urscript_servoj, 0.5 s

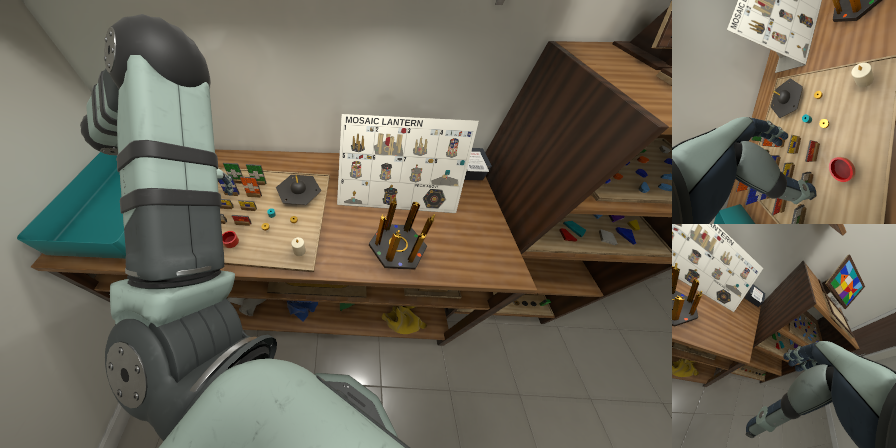R joints 169 53 58 123 79 -21 -25, 404 -251 422, 1 0 -100, 100 0 1, 81, tips 13 -10 103, 18 89 104, 3 90 105, -11 90 102. L joints 136 24 -76 105 -62 -9 -43, 323 554 202, -18 8 -98, -98 2 18, 66, tips 13 0 105, 20 -78 105, 5 -79 105, -9 -34 56. Torso joints 740. Base. Head 33 53. Camera 116 41 685, 51 33 -80, 55 -84 0
servoj([2.9483, 0.9248, 1.0063, 2.1536, 1.3760, -0.3645, -0.4277]) # right
rq_move(0) # right
set_thumb([0.013, -0.010, 0.103]) # right
set_index([0.018, 0.089, 0.104]) # right
set_middle([0.003, 0.090, 0.105]) # right
set_ring([-0.011, 0.090, 0.102]) # right
servoj([2.3663, 0.4128, -1.3212, 1.8291, -1.0829, -0.1595, -0.7532]) # left
rq_move(47) # left
set_thumb([0.013, 0.000, 0.105]) # left
set_index([0.020, -0.078, 0.105]) # left
set_middle([0.005, -0.079, 0.105]) # left
set_ring([-0.009, -0.034, 0.056]) # left
set_torso([0.740])
set_base([0.000, 0.000, 0.0000])
set_head([0.5779, 0.9197])

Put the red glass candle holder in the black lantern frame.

servoj([2.1362, 0.5889, -1.1078, 1.7825, -0.9657, 0.0423, -0.8621]) # left
rq_move(46) # left
set_thumb([0.013, 0.000, 0.104]) # left
set_index([0.020, -0.079, 0.105]) # left
set_base([0.000, 0.000, -0.0002])
